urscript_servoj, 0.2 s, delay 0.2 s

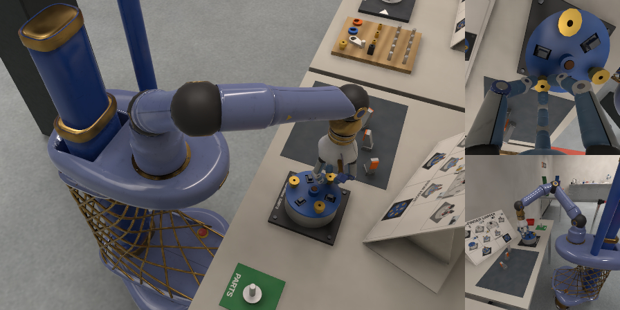R joints 39 46 73 104 -49 69 -120, 498 88 946, 1 -1 -100, -99 16 -1, 18, tips 0 -17 146, 16 8 146, -14 9 146. Torso joints 509. Base. Camera 550 -569 1817, -27 56 -78, 91 42 -2
servoj([0.6799, 0.8091, 1.2825, 1.8150, -0.8511, 1.1980, -2.0993])
rq_move(222)
set_thumb([0.000, -0.017, 0.146])
set_index([0.016, 0.008, 0.146])
set_middle([-0.014, 0.009, 0.146])
set_torso([0.509])
set_base([0.000, 0.000, 0.0000])

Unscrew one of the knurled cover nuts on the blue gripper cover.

servoj([0.6743, 0.8061, 1.2775, 1.8096, -0.8378, 1.1953, -2.0707])
rq_move(247)
set_thumb([0.000, -0.013, 0.144])
set_index([0.009, 0.005, 0.143])
set_middle([-0.009, 0.006, 0.143])
set_base([0.000, 0.000, -0.0004])
